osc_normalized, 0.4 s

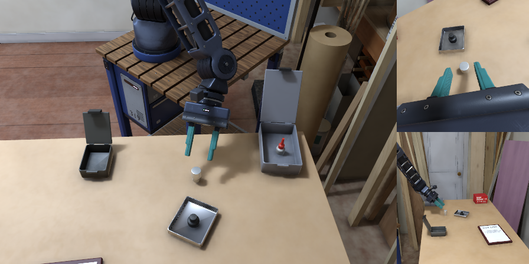R 524 505 75, 67 35 -66, 46 -89 0, 46. Camera 926 868 718, -51 -47 -72, -68 74 0

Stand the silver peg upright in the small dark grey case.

[0.120, 0.057, -0.191, 0.000, 0.000, 0.000, -0.02]
